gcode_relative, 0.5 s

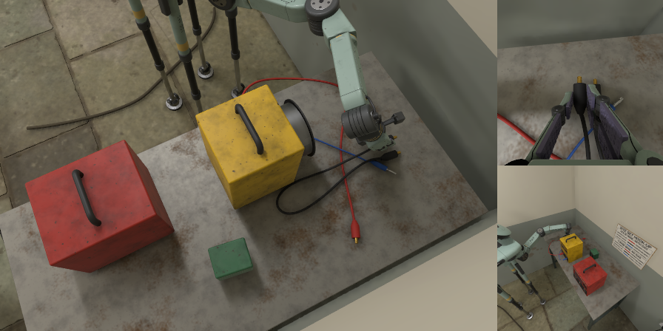R 914 -101 70, 30 47 -83, 85 -53 0, 23. Base. Camera 904 -691 1082, -23 26 -94, 77 63 -1

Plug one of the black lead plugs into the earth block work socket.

G91 G1 X14.3 Y-5.4 Z73.4 A3.0 B1.4 C-24.8 S0.0
